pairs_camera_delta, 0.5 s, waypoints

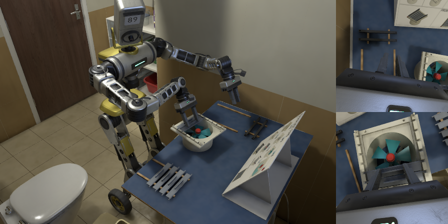R 123 48 1406, 35 91 20, -73 40 -55, 59. L 357 -58 1445, 34 92 19, -76 39 -52, 22. Base. Camera 1810, -1 -81 -58

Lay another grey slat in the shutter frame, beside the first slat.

R: position x=-2 y=-7 z=-9 grip=+13 | L: position x=+0 y=+0 z=+0 | base forward=+0 left=+0 turn_left=+0.0
